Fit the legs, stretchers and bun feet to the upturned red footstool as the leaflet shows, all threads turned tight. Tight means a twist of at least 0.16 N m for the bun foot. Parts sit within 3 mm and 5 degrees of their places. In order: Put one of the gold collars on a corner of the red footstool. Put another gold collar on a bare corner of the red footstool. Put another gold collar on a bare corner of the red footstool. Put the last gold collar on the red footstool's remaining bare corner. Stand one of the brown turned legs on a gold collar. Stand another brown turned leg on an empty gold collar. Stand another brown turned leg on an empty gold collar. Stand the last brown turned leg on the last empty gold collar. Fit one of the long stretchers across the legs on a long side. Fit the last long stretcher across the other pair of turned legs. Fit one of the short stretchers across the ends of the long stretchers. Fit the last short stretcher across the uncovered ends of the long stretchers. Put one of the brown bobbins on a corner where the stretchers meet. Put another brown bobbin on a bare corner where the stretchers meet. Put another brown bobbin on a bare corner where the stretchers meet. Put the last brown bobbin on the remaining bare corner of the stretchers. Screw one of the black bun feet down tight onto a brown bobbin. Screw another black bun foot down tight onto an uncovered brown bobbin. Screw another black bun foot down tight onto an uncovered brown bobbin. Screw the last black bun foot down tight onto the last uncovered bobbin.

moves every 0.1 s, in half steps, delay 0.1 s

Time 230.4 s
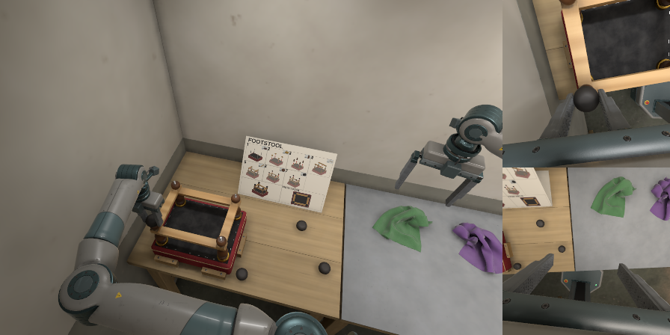C550 R630667367500600500590500457128e685613303 L417732379500600500593500463048e422657293

L502498496500630500500
L502498496500632500500
L500498497500632500500e502500506
L500498497500630500500
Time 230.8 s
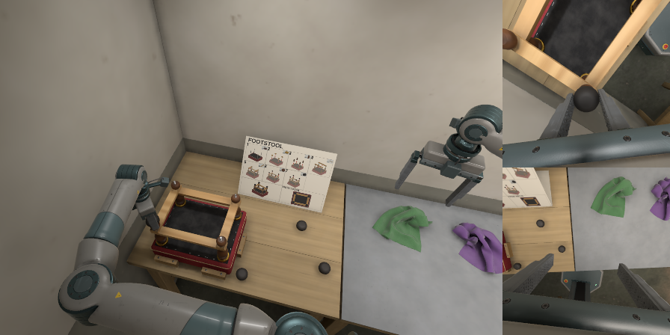C550 R630667367500600500590500457128e685613303 L417732379500600500540500409048e422657293

L500498497500630500500
L500498497500630500500e502502506
L500498497500630500500
L500498497500630500500
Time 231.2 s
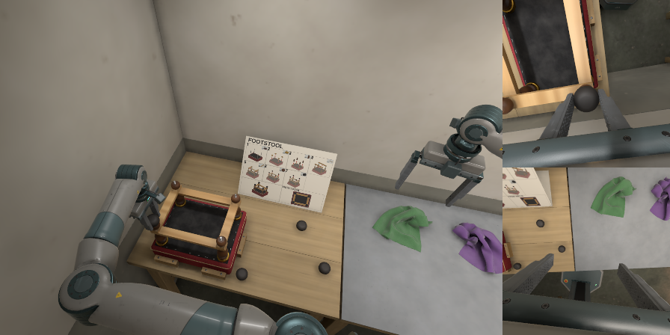C550 R630667367500600500590500457128e685613303 L417732379500600500465500406048e422657293

L500498497500630500500e502502506
L500498497500632500500
L500498497500610500500
L500498497500570500500
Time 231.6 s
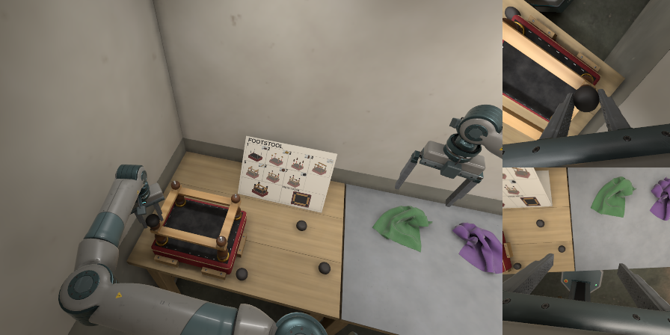C550 R630667367500600500590500457128e685613303 L417732379500600500410500457048e422657293

L500498497500528500510
L500498497500498500508
L502496499500464500500
L503496498500426500500e502504506
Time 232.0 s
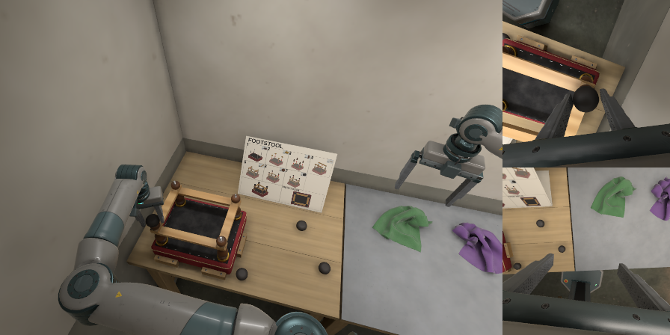C550 R630667367500600500590500457128e685613303 L417733379500600500404500474056e422657294

L503496498501394502500
L502496496501376502500
L502498496500372500500e502504506
L500498497500370500500
